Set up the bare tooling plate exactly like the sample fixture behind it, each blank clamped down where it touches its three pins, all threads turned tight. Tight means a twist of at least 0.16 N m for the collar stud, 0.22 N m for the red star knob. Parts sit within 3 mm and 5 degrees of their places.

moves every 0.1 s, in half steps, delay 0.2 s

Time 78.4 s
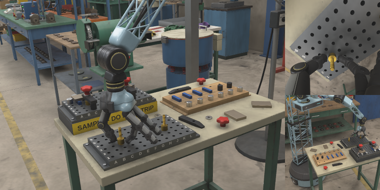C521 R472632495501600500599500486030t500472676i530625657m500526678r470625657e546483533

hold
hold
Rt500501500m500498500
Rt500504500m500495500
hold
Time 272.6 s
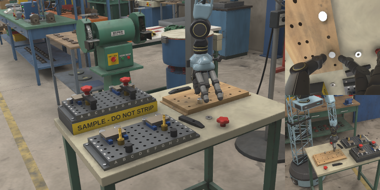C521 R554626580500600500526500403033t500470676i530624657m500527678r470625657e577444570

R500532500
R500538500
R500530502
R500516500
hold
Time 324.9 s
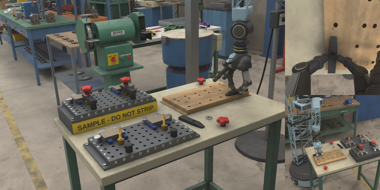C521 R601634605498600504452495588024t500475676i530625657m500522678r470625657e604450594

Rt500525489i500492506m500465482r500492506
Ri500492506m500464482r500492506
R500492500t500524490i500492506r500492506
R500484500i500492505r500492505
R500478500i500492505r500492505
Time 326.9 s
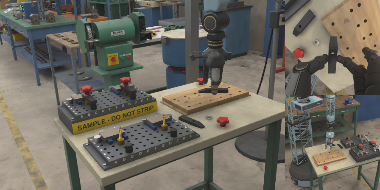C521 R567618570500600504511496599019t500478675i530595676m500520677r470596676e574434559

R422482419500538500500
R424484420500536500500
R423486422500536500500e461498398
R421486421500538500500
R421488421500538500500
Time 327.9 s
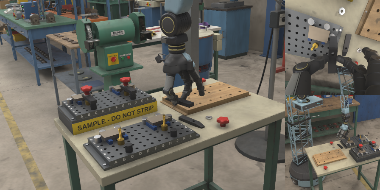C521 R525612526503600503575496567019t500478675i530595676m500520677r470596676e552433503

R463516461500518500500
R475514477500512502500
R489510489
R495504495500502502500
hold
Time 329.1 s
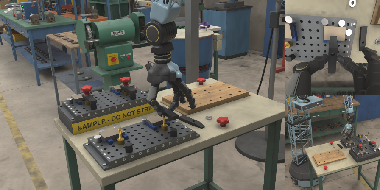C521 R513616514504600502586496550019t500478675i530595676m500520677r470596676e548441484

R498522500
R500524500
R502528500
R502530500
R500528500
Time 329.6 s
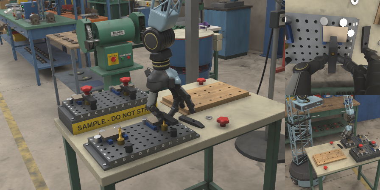C521 R513622514505600503586494550019t500478675i530595676m500520677r470596676e546447483

R502516502
hold
hold
hold
R500500498t500518493i500499500m500472487r500499500
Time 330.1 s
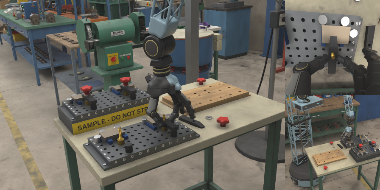C521 R513627515505600503586494550019t500478675i530595676m500520677r470596676e545452484

Rt500506498i500499500m500490497
Rt500499500i500501500m500500501r500501500
Ri500501500m500501500r500501500
Rt500499500
Rt500499500m500500499
Rt500497500m500502500
Rt500494500i500509495m500505500r500509495
Rt500494500i500517491m500506500r500517490
Ri500517490m500504500r500520488
R500494502i500516489r500516489
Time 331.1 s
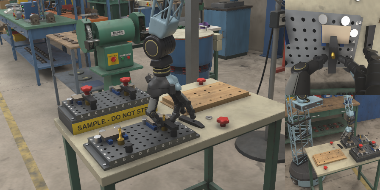C521 R513627514505600503586494550030t500473675i530599674m500526678r470599674e545452484

R502470502498500504500i500512491r500512491
R502442500497500506500i500511491r500509493
R502428502497500508500i500507494
R502434500497500506500r500504497
R500462500i500502498
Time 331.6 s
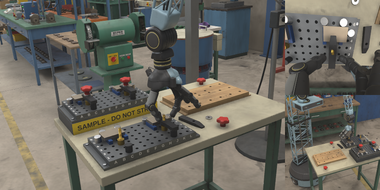C521 R513619514502600501586497551036t500469675i530622660m500529678r470622659e547445486

R500486500
R500500500
hold
Rt500499501
Rt500491504i500496504m500509503r500495504
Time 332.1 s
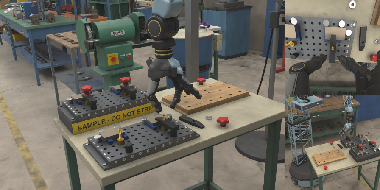C521 R513612514500600501586499551036t500469675i530624657m500529678r470625657e550437488

Rt500471507i500485512m500529506r500485512
Rt500452504i500473518m500543504r500474518
Rt500447498i500473517m500552498r500471517
Ri500479511m500537495r500479511
Rm500522495r500488505
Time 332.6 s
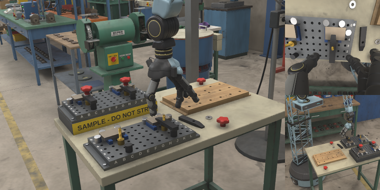C521 R513612514501600500586499551099t500438683i530607670m500561684r470607670e550437488

Rt500490496i500494502
hold
Rt500499498i500497500m500499499r500498500
R504496502t500503499i500495500m500495500r500495500
R505494505t500507499i500492500m500492500r500492500
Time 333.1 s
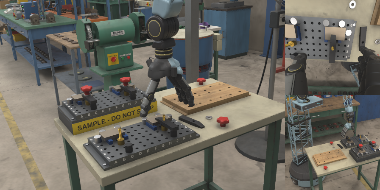C521 R513612514501600500586499551152t500409677i530590678m500590678r470591678e550437488

R509494509t500510500i500490500m500490500r500490500
R511494511500498502500t500510500i500490500m500490500r500489500
R513496512t500509500i500489500m500490500r500489500
R516496514500498500500t500507500i500489500m500490500r500489500
R518498514t500506499i500489499m500490499r500489499
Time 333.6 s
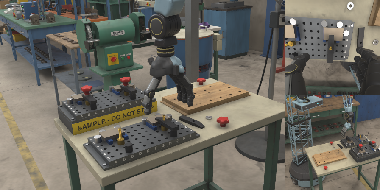C521 R515611516500600501586500551134t500420677i530577678m500577679r470577679e551435490

R518496516500496500500t500506500i500489500m500490500r500489500
R520498519t500507500i500489500m500490500r500489500
R522498521500496500500t500508500i500489500m500489500r500489500
R522498517t500509500i500488500m500489500r500489500
R520498517500498500500t500509499i500488500m500489500r500488500
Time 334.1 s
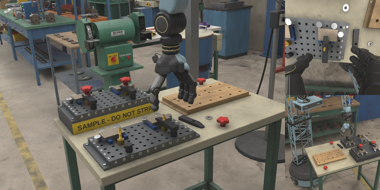C521 R520610521500600501585500553110t500429676i530561678m500562678r470561678e552433496

R520500519500496500500t500510499i500488500m500489500r500488500
R522500521t500510500i500488500m500488500r500488500
R522500521498498498500t500511500i500488500m500488500r500488500
R520502517500498500500t500511500i500488500m500488500r500488500
R520502517500496500500t500510500i500488500m500488500r500488500
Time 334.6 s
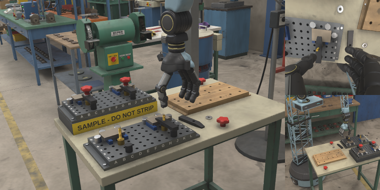C521 R525610525500600500583500556081t500441676i530543678m500546678r470543678e553431503

R522502519t500510500i500495500m500488500r500495500
R522500521500496500500t500511500i500495500m500494500r500495500
R520502519t500512500i500497500m500495500r500496500
R520502517500496500500t500512500
R520504517t500512500i500498500
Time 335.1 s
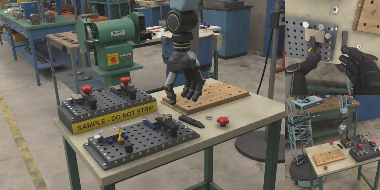C521 R530611530500600500581500559052t500456676i530531678m500531678r470532678e555431510

R518508516500498500500t500506499i500496499m500496499r500496499
R516512516500498500500t500501500i500499500m500500499r500499500
R512518514t500502500r500501500
R511522509500498500500t500506499i500498500m500498500r500498500
R511524509t500514497i500494499m500494499r500494499
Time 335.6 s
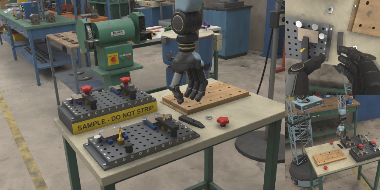C521 R535613534500600500580500560037t500466676i530528678m500527678r470527678e556431517

R511524509500498500500t500502500i500501500m500501500r500501500
R511524509t500498501m500503501
R511524509m500504501
R509524507500498500500
R509522509
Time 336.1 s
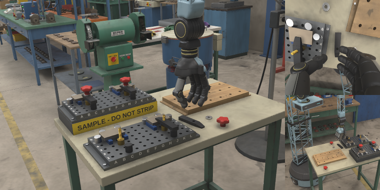C521 R537619537500600500579500561033t500472675i530527678m500528678r470527678e555436523

R511522509
R511522509500498500500
R509522507
R507520507
R507518505
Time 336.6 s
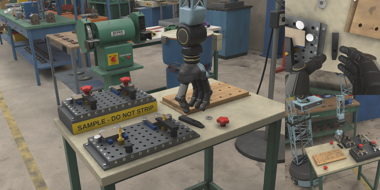C521 R540625539500600500578500563035t500470676i530528678m500528678r470528678e554441528

R507516505
R505512505500498500500
R503510504
R503510504
R504510502
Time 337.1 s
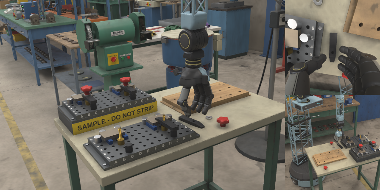C521 R541629540500600500577500563035t500470676i530528678m500528678r470528678e554446532

R502514502
R500516500
R500514498
hold
R500502500
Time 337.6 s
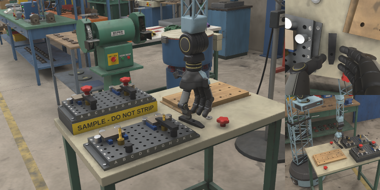C521 R542633541500600500577500563035t500470676i530528678m500528678r470528678e553449534

hold
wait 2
R500516500
R500532500
R500536500
R500528500
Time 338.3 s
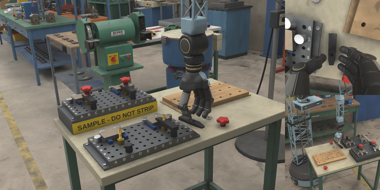C521 R541635541500600500577500563035t500470676i530528678m500528678r470528678e553451534

R502516500
hold
hold
Rt500503500i500497500m500497500r500497500
Rt500506500i500494500m500494500r500494500
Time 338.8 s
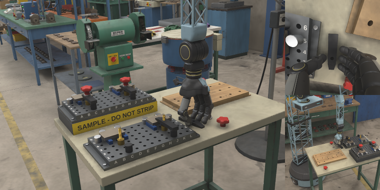C521 R541640541500600500577500563035t500470676i530528678m500528678r470528678e552456536

Rt500510500i500491500m500490500r500490500
Rt500504499i500499500m500499500r500499500
Rt500514495i500494498m500494498r500495498
Rt500521492i500491497m500491497r500492497
R502496502t500523491i500489497m500489497r500490497
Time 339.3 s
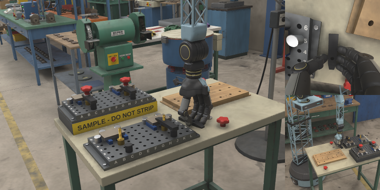C521 R541640540500600500577500563024t500474676i530522678m500522678r470521678e552456537

R502480500i500489497m500489497r500489497
R496458498500494500500i500488496m500487496r500488496
R485436492500482500500i500487495m500486495
R472420482500466500500
R457412472500450500500
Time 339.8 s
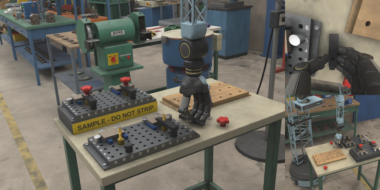C521 R541638541500600500577500564020t500479674i530522678m500522678r470521677e553452535

R448416465500436500500
R439430458500424500500e506448436
R433444455500418498500e503464444
R431452455502416498500
R431462457502416500500
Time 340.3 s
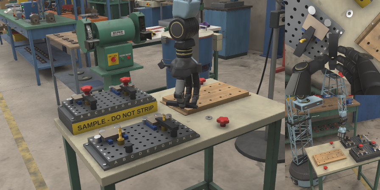C521 R530616533500600500538501593020t500479674i530521677m500522678r470521677e555435520

R433478455500416500500
R431492455498416500500
R429498455498416500500
R431500455500416502500
R433498455500416502500
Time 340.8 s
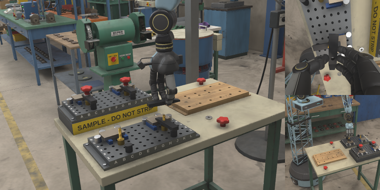C521 R512609521501600500463500593020t500479674i530521677m500522678r470521677e554432512

R433500455500416502500
R433502455500416502500
R431504455498418502500
R433504455498418500500
R433506457500416500500
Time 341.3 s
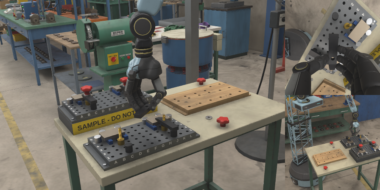C521 R494609510500600501408500540020t500479674i530521677m500522678r470521677e551439512

R433510455500416502500
R439514458500424502500e486556518
R451522470500440502500e486556516
R468522482498462502500e489544509
R485512490498480502500e494522501
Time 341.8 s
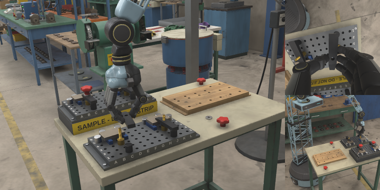C521 R478612499501600501404501473020t500479674i530521677m500522678r470521677e547452515

R495502493e498508502
R500498498500498502500
hold
hold
hold
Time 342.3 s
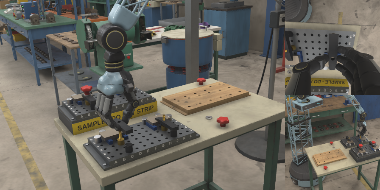C521 R472615495500600500414500450020t500479674i530521677m500522678r470521677e545459516

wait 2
R502496500
hold
R502496502
R502498502t500519493i500487495m500486495
hold
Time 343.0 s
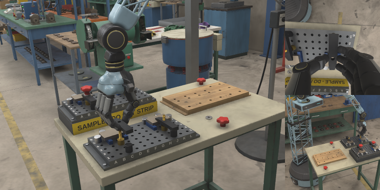C521 R472615495500600500414500450020t500479674i530521677m500522678r470521677e545458516

hold
R500506500496502501500
R500514502493502505500
R500522502
R500522500
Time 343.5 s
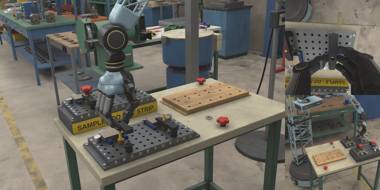C521 R472616495499600499413499450020t500478675i530521677m500521677r470521677e545459517

R500526500
R502530500
R502530502
R502526500
R502516500
